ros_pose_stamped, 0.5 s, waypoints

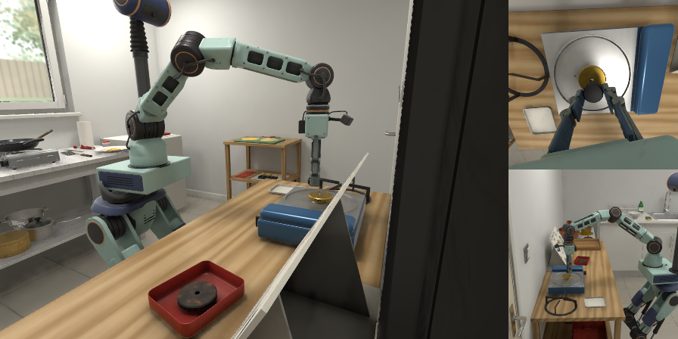R 639 5 137, 0 0 -100, 11 -99 0, 43. Base. Camera 753 -789 354, -35 91 -24, 93 36 -2
pose: {position: {x: 0.6387, y: 0.0046, z: 0.1374}, orientation: {x: 0.998, y: 0.056, z: 0.001, w: 0.002}}
gripper: {position: 0.0425}
base: {forward: 0.0000, left: 0.0000, turn_left: 0.000}

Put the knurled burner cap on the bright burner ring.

pose: {position: {x: 0.6561, y: 0.0036, z: 0.1270}, orientation: {x: 0.997, y: 0.075, z: 0.007, w: 0.002}}
gripper: {position: 0.0334}
base: {forward: 0.0005, left: 0.0005, turn_left: 0.000}
